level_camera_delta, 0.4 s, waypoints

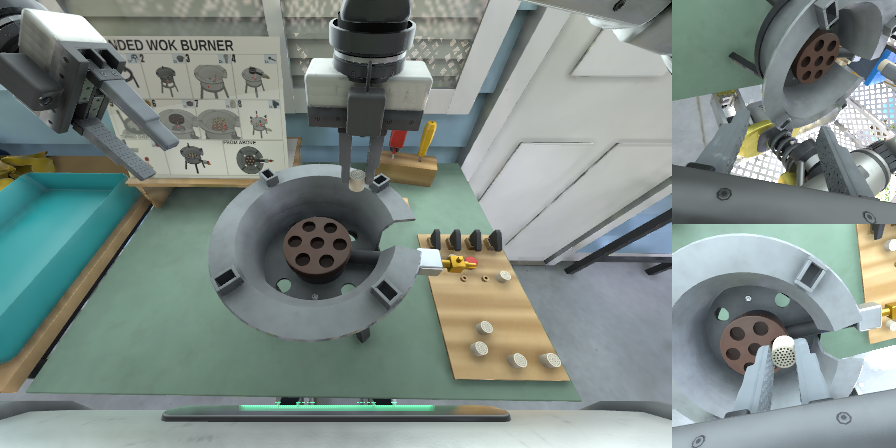R 29 194 238, 0 100 -1, 100 0 -8, 21. L -225 164 234, 59 74 -33, 78 -63 0, 62. Base. Head 0 52. Camera 497, 0 79 62, 100 0 0

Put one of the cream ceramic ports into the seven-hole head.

R427553498501500501479 L500500500500500500500 B500500500 E501499
